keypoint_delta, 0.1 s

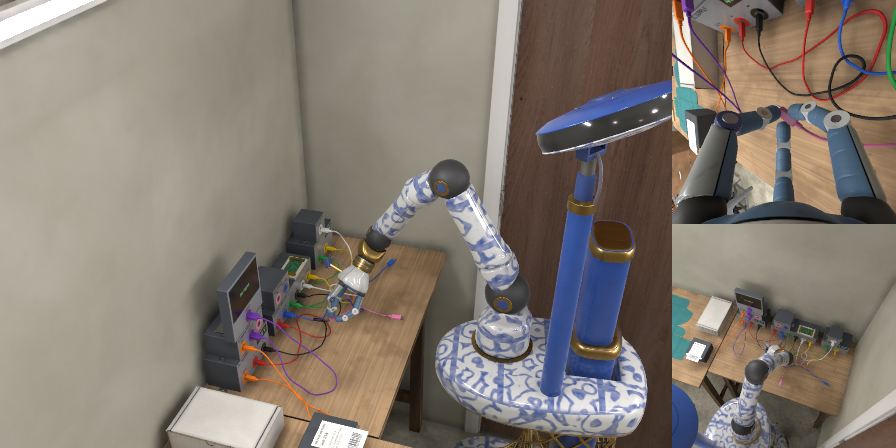R -60 1261 1504, -53 74 -42, 58 67 45, 12, tips 0 -13 145, 13 6 145, -13 7 145. Base. Camera 2189, -2 54 84, 100 4 0

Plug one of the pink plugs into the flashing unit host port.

R496499507484501528483495518t500500500i498500499m503499499 B500500500
